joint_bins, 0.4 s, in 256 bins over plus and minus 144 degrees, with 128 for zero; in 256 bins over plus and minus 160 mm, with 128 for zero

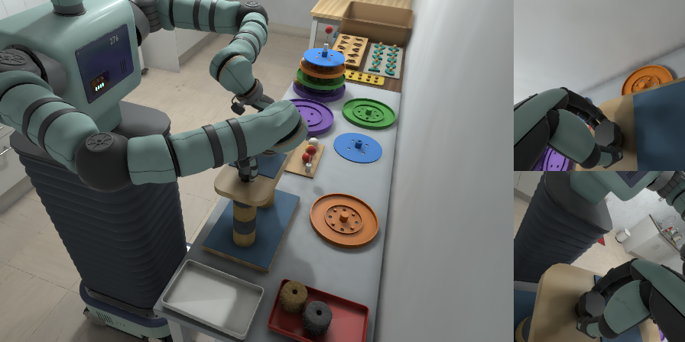R joints 81 40 -64 69 161 -118 -54, 481 -103 263, 0 1 -100, -77 64 0, 33, tips 13 15 105, 18 61 105, 3 60 106. L joints 88 33 -73 101 105 -134 163, 490 48 264, 0 0 -100, -84 -54 0, 33, tips 13 -15 105, 18 -60 106, 4 -60 105. Torso joints 315. Base. Camera 672 -655 787, -21 71 -67, 95 32 4

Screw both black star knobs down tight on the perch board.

123 141 129 148 105 163 152 40 132 164 110 128 104 118 128 118 123 112 134 145 137 106 152 70 43 131 103 114 128 146 120 128 138 124 128 128 128 128
